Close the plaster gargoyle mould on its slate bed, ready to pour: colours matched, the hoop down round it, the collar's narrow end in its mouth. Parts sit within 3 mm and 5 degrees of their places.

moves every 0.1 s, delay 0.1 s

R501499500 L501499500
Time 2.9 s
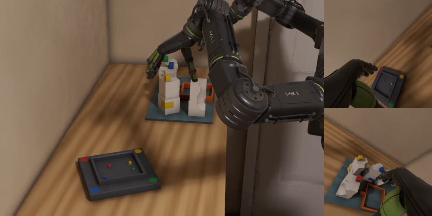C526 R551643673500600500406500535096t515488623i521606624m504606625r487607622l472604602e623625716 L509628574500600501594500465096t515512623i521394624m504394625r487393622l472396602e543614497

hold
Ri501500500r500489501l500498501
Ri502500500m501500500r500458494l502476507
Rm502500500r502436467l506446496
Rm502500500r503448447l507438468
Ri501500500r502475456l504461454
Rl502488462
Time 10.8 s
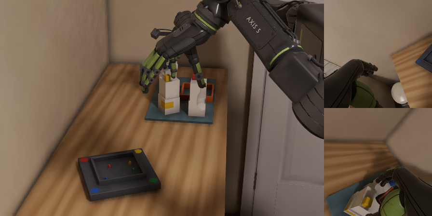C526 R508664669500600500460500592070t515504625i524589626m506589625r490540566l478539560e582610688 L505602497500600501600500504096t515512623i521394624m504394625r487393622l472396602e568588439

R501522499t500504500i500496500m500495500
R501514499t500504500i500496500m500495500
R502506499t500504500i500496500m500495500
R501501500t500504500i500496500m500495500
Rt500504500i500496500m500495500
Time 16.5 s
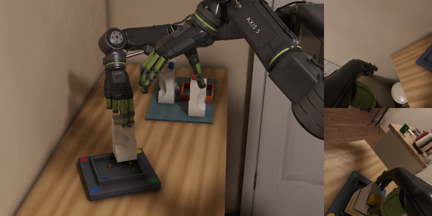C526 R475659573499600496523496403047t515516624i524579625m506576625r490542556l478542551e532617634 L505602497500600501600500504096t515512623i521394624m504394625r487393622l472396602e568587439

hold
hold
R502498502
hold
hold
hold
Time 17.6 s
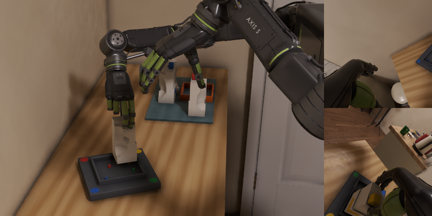C526 R476661573498600494525494403047t515516624i524579625m506576625r490542556l478542551e533618634 L505602497500600501600500504096t515512623i521394624m504394625r487393622l472396602e568587439

R502501501
R501502501501500500500
R501502500
R502504500501500500500
R502505501
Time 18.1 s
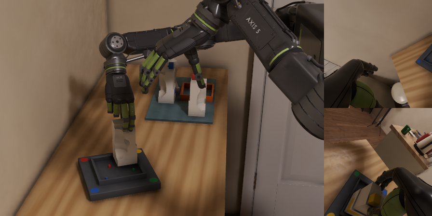C526 R476663573498600494525495403047t515516624i524579625m506576625r490542556l478542551e533619634 L505602497500600501600500504096t515512623i521394624m504394625r487393622l472396602e568587439

R502504501
R501502501
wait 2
Rt502526494i498484498m500490498r500501500
Rt501509499i499495500m500497500
R502497501t500499500i500501500m500501500r500499500
R501495501t500497500i500503500m500503500r500499500
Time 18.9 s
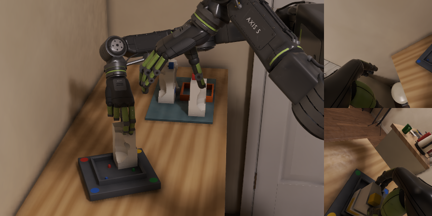C526 R476665573498600495525495403048t515515624i523580626m506576625r490543556l478542551e533620634 L505602497500600501600500504096t515512623i521394624m504394625r487393622l472396602e568587439

R501486501t500495500i500504500m500505500e498491500
R502477502500502500500t500483499i500516499m500516500r500500503l501498503e498487504
R502475507500511500500i500513500r500499504l501497504
R502477512500520500500t500490500i500507500r500499507l500499504
R503483517500526500500t500499500l500499502
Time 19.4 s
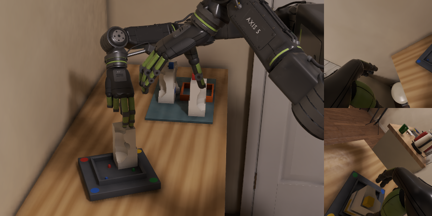C526 R476657574498600495518496402076t515501624i524594625m506590625r490541558l478540553e533616638 L505602497500600501600500504096t515512623i521394624m504394625r487393622l472396602e568587439

R503488518499529500500r500500503l501498503
R503493519499530500500r500500502l501498503
R503494518500529500500r500500502e516491530
R503495517500529500500r500500502
R502496517499529500500r500500502l500501501
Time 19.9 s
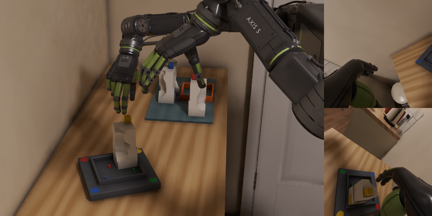C526 R477652584496600497467496406078t515500624i524593626m506593625r490540564l479538558e542613656 L506602497500600501600500504096t515512623i521394624m504394625r487393622l472396602e568587439

R503498518499529500500
R503497518500529500500l500501501
R503497518500530500500
R503498517500530500500
R502499518500529500500
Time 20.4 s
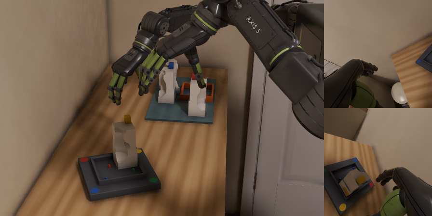C526 R478651594495600500419496442078t515500624i524593626m506593625r490540566l478539559e550610667 L505602497500600501600500504096t515512623i521394624m504394625r487393622l472396602e568587439

R502500518500529500500
R503500519500530500500e500497500
R503500519500530500500e498496498
R502499519499529500500
R502500519499529500500
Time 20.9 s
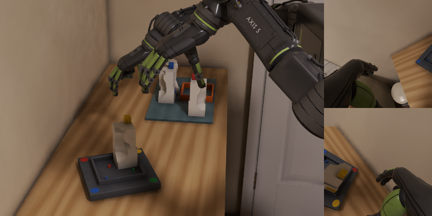C526 R479651604496600502401496488078t515500624i524593626m506593625r490540566l478539559e551609668 L505602497500600501600500504096t515512623i521394624m504394625r487393622l472396602e568587439

R503500520500530500500
R503500520500530499500
R503500520500529499500
R503500520500529500500e492498491
R504500521501529500500
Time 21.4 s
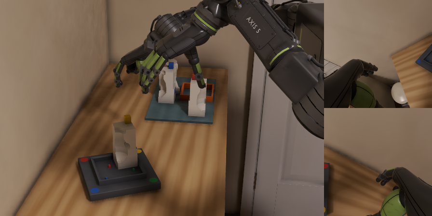C526 R480652614498600502409497542078t515500624i524593626m506593625r490540566l478539559e549610666 L505602497500600501600500504096t515512623i521394624m504394625r487393622l472396602e568587439

R504500522500529500500
R504500523500529500500
R504501524500530500500
R505501524500530500500e495497494
R506501525500529499500e495487495
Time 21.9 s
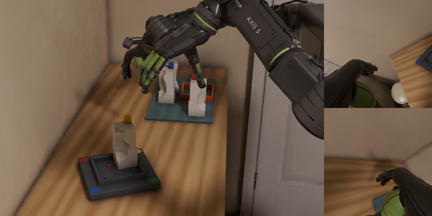C526 R482652626499600503445497584078t515500624i524593626m506593625r490540566l478539559e546611663 L505602497500600501600500504096t515512623i521394624m504394625r487393622l472396602e568587439

R506500527500529500500e496481497
R506500528500529500500e497479498
R507500529500529500500e498480498 Le499501501
R507499530500529500500e499481498 Le499501501
R509501532500529500500e500483499
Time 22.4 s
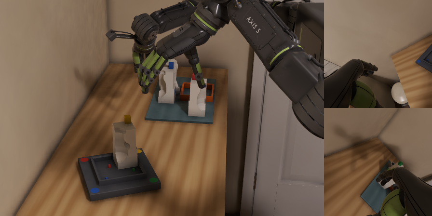C526 R485653642501600502503498600078t515500624i524593626m506593625r490540566l478539559e545600662 L505602497500600501600500504096t515512623i521394624m504394625r487393622l472396602e568587439

R510500534500529500500e500483499
R511500538500529501500e502483501
R512501541500529501500e503486502
R515501546500529500500e506494506
R518501551500529500500e509501510
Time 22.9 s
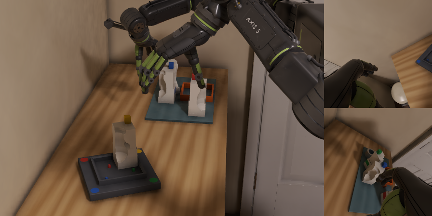C526 R490654660502600501550499587078t515500624i524593626m506593625r490540566l478539559e547593663 L505602497500600501600500504096t515512623i521394624m504394625r487393622l472396602e568587439

R521502556500526501500e512506515
R523501559501523501500e514508516
R526501560501519500500e515506515
R526502558501514500500e513505513
R524501554500510501500
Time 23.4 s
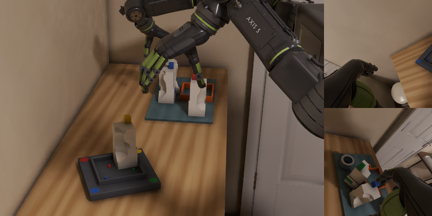C526 R501656690501600500584499555078t515500624i524593626m506593625r490540566l478539559e554595671 L505602497500600501600500504096t515512623i521394624m504394625r487393622l472396602e568587439

R522501548500507501500
R517500536501505500500
R511499523
R505499510501501500500
hold
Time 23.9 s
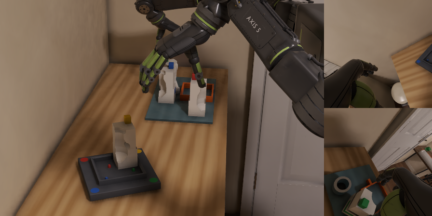C526 R511657713500600499590500544078t515500624i524593626m506593625r490540566l478539559e559597675 L505602497500600501600500504096t515512623i521394624m504394625r487393622l472396602e568587439

hold
hold
hold
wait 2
R501498498
hold
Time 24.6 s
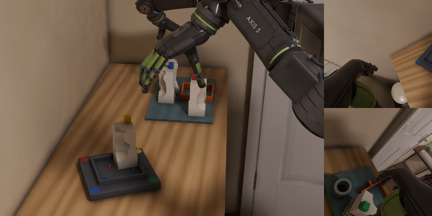C526 R511657713500600500590500543078t515500624i524593626m506593625r490540566l478539559e559597675 L505602497500600501600500504096t515512623i521394624m504394625r487393622l472396602e568587439

hold
hold
R500507498t500506500i500497500m500495500
R499516496
R499524497t500506500i500497500m500495500
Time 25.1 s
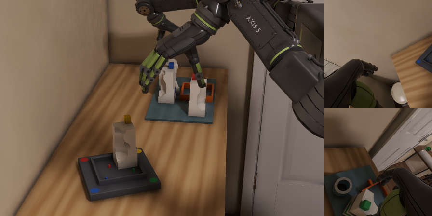C526 R511661713500600500590500543071t515504624i524591626m506589625r490540566l478539559e558599674 L506602497500600501600500504096t515512623i521394624m504394625r487393622l472396602e568587439

R500527498t500506500i500497500m500495500
R501523498t500505500i500497500m500495500
R502515499t500505500i500497500m500495500
R502506499t500505500i500496500m500495500
Rt500504500m500495500
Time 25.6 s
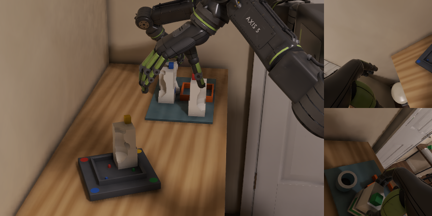C526 R510672712500600500590500543060t515511624i524587626m506583625r490540566l478539559e556604673 L505602497500600501600500504096t515512623i521394624m504394625r487393622l472396602e568587439

R501498499t500504500i500496500m500495500
Rt500504500i500496500m501500500
Rt500499500i500496500
Ri500496500m500501500
Ri500496500
Rt500506500i500498500m500496500
R501495499t501520497i499492499m500490498r500500497l501500498
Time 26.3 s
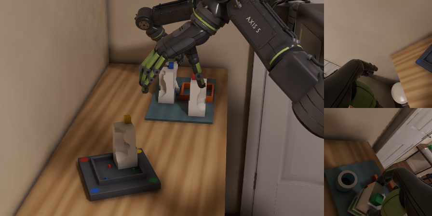C526 R510672712500600500590500543054t515512624i524581626m506582626r490540566l478539559e556605673 L505602497500600501600500504096t515512623i521394624m504394625r487393622l472396602e568587439

R501491499t503532493i499486498m500485496
R501484499t503534491i499483497m499483495r500500497l501500497
R502480499t503535491i499481497m499481495r500500497
R502479498r500500497l501500498e501488501 Le500500500
R502483498r500500497l500500498
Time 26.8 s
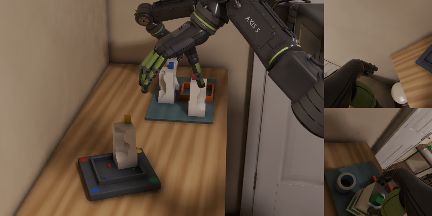C526 R510666712500600500590500543049t515516624i524579626m506579625r490540562l479539556e557601674 L505602497500600501600500504096t515512623i521394624m504394625r487393622l472396602e568587439

R501489499t503535490m500483495r500500497l500500498
R501495499
Rr500501497l500501498
hold
R501496498
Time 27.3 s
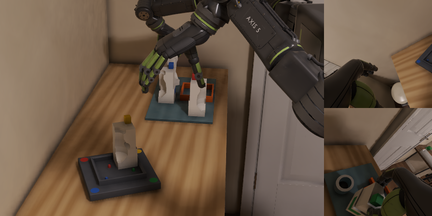C526 R510663712500600500590500543048t515515624i524579626m507579625r490540558l479540553e557600674 L505602497500600501600500504096t515512623i521394624m504394625r487393622l472396602e568587439

R501487498r500501498l500501499
R501477498
R502464499
R502454499r499502499l500501499
R501443498500499500500
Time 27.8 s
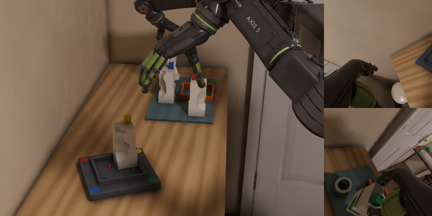C526 R510655712500600500590500543048t515515624i524579626m507579625r490542556l478541552e558596675 L505602497500600501600500504096t515512623i521394624m504394625r487393622l472396602e568587439

R499438495500496500500e500466492
R495442486500487500500e504461493
R492450477500479500500e510465497
R490465473500474500500e512477501
R488477472500472500500e511484501
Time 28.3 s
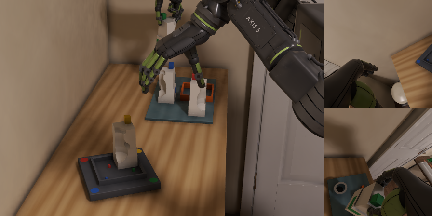C526 R507624706500600500578500563048t515515624i524579626m507579625r489543556l478542551e563577674 L505601497500600501600500504096t515512623i521394624m504394625r487393622l472396602e568587439

R487486472499471499500e508489501
R485489472499471499500e507493501
R484493472499471500500e505494501
R483495471499471500500e504496500
R483496470500471500500e502496499
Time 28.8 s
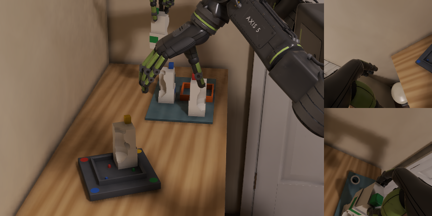C526 R499619692501600499533500594048t515515624i524579626m507579625r489543556l478542551e567573675 L505602497500600501600500504096t515512623i521394624m504394625r487393622l472396602e568587439

R482497470500471500500e501498499
R482498470499471500500e499499499
R481499470499471500500e497505500
R480499469499472500500
R480499468499472500500
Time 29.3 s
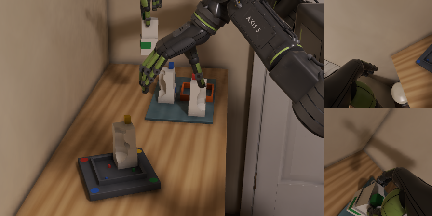C526 R488619676501600500479501598048t515515624i524579626m507579625r489543556l478542551e566574674 L505602497500600501600500504096t515512623i521394624m504394625r487393622l472396602e568587439

R481498466500471501500
R482498465500471501500
R483498464500471500500
R483498463499471500500e491498493
R484499460499471500500e491497492
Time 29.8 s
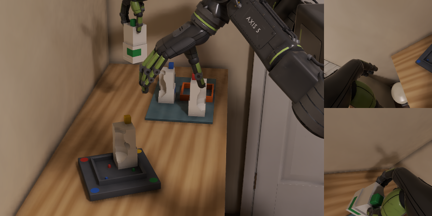C526 R478619660501600501436500577048t515515624i524579626m507579625r489543556l478542551e564575673 L505602497500600501600500504096t515512623i521394624m504394625r487393622l472396602e568587439

R486499457500471500500
R489499453500472500500
R491498449499472500500
R496499443499472500500e487499487
R501499439500473500500e486497485
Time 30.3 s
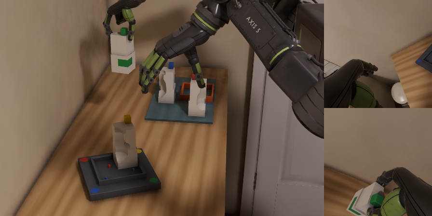C526 R470620636502600501405501533048t515515624i524579626m507579625r489543556l478542551e558574668 L505602497500600501600500504096t515512623i521394624m504394625r487393622l472396602e568587439

R508499437500476500500e486497484
R513499437500479500500e486496482
R517499438499482500500e487495481
R520499439499485500500e486493478
R521499439500489500500e485492474
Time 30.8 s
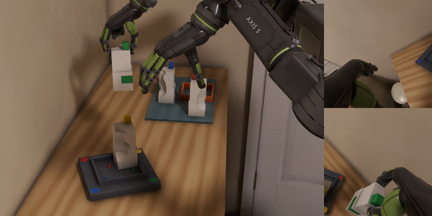C526 R473621602501600502401501490048t515515624i524579626m507579625r489543556l478542551e551572660 L505602497500600501600500504096t515512623i521394624m504394625r487393622l472396602e568587439

R521500440500491500500e484492469
R520503439500492500500e484494466
R518508441500494500500e483497462
R513520446500495500500e482503461
R508533453499495500500e481511463
